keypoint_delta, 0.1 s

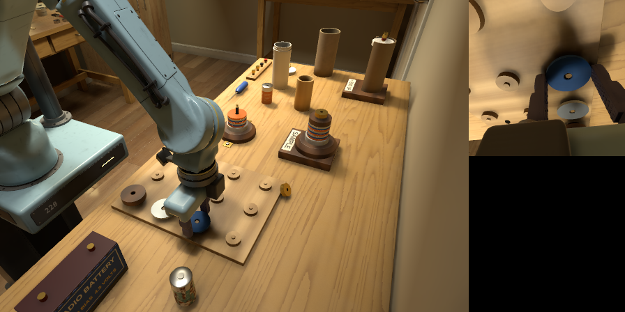R -68 443 384, 1 100 0, -45 0 -89, 49. Camera 473, -1 63 78, 100 2 0

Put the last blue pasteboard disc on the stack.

R500495500497500493503500507
